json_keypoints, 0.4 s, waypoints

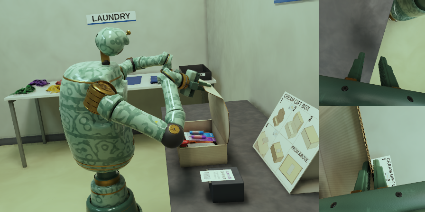R 517 -26 314, 86 37 -34, 37 0 93, 9. L 348 353 198, 0 -1 -100, -100 0 0, 30. Base. Camera 293 -1406 638, 0 96 -27, 100 -2 -8
{"right": {"points": [413.3, -69.9, 355.7, 511.7, -25.9, 301.1, 522.3, -26.0, 327.6]}, "left": {"points": [347.5, 354.0, 317.9, 322.7, 353.0, 197.9, 372.4, 352.9, 197.9]}, "base": [0.0, 0.0, 0.000]}

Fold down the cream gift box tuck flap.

{"right": {"points": [407.2, -68.9, 322.1, 514.1, -24.9, 286.6, 519.5, -24.9, 314.7]}, "left": {"points": [348.1, 353.9, 317.7, 323.3, 352.9, 197.7, 372.9, 352.9, 197.7]}}
